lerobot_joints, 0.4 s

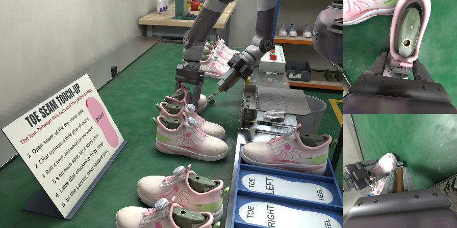R joints -1 42 73 67 -43 -46 -95, 431 -75 63, 50 50 -70, -46 -53 -71, 22. L joints -19 82 5 61 -19 35 -70, 529 70 39, 4 19 -98, 97 -25 -1, 68. Torso joints 848. Base. Camera 149 1017 512, 38 -80 -46, -91 -42 0
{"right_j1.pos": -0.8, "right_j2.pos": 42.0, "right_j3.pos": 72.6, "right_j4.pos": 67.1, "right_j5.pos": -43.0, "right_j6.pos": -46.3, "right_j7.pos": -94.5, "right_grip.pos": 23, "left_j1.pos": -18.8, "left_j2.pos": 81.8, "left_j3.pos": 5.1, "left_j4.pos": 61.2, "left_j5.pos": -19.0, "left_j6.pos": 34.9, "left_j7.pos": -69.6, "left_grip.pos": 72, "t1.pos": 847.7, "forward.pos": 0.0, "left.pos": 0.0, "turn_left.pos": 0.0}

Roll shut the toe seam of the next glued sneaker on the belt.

{"right_j1.pos": -2.0, "right_j2.pos": 45.0, "right_j3.pos": 71.8, "right_j4.pos": 63.8, "right_j5.pos": -41.6, "right_j6.pos": -48.1, "right_j7.pos": -94.1, "right_grip.pos": 13, "left_j1.pos": -18.9, "left_j2.pos": 82.5, "left_j3.pos": 5.4, "left_j4.pos": 61.1, "left_j5.pos": -18.8, "left_j6.pos": 33.1, "left_j7.pos": -71.4, "left_grip.pos": 62, "t1.pos": 846.5, "forward.pos": -0.1, "left.pos": -0.1, "turn_left.pos": 0.0}
